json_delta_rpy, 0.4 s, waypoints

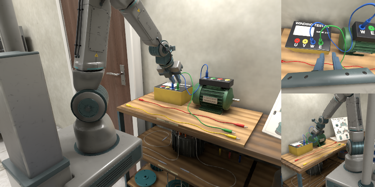R 527 -87 163, 61 -6 -79, 6 -99 13, 22. Camera -292 -500 406, 74 59 -31, 61 -79 -6

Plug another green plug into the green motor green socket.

{"arm": {"position": {"x": -37.2, "y": -59.6, "z": 4.8}, "rotation": {"roll": -11.9, "pitch": 17.5, "yaw": 13.2}, "grip": 0.23}}
